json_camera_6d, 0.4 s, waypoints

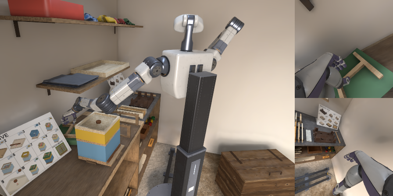R 450 -238 1708, -5 93 36, -50 -34 80, 96, tips 15 -12 123, 21 106 124, 4 106 125, -13 107 122, -28 104 102. L -587 186 1376, -11 90 41, 98 16 -7, 31, tips 15 -23 124, 21 -70 126, 4 -70 125, -12 -71 122, -28 -72 110. Base. Camera 835, 5 -93 -36
{"right": {"position": [0.450, -0.238, 1.708], "rotation": [-0.864, 0.143, -0.482, -0.501, -0.336, 0.798], "gripper": 0.096, "thumb": [0.015, -0.012, 0.123], "index": [0.021, 0.106, 0.124], "middle": [0.004, 0.106, 0.125], "ring": [-0.013, 0.107, 0.122], "little": [-0.028, 0.104, 0.102]}, "left": {"position": [-0.587, 0.186, 1.376], "rotation": [0.133, -0.400, 0.907, 0.985, 0.157, -0.075], "gripper": 0.031, "thumb": [0.015, -0.023, 0.124], "index": [0.021, -0.070, 0.126], "middle": [0.004, -0.070, 0.125], "ring": [-0.012, -0.071, 0.122], "little": [-0.028, -0.072, 0.110]}, "base": [0.000, 0.000, 0.000]}

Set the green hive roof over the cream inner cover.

{"right": {"position": [0.450, -0.238, 1.708], "rotation": [-0.864, 0.142, -0.483, -0.500, -0.337, 0.798], "gripper": 0.096, "thumb": [0.015, -0.012, 0.123], "index": [0.021, 0.106, 0.124], "middle": [0.004, 0.106, 0.125], "ring": [-0.013, 0.107, 0.122], "little": [-0.028, 0.104, 0.102]}, "left": {"position": [-0.604, 0.218, 1.395], "rotation": [0.031, -0.355, 0.934, 0.998, 0.058, -0.011], "gripper": 0.031, "thumb": [0.015, -0.023, 0.125], "index": [0.021, -0.070, 0.126], "middle": [0.004, -0.070, 0.125], "ring": [-0.012, -0.071, 0.122], "little": [-0.028, -0.072, 0.109]}, "base": [0.000, 0.000, 0.000]}
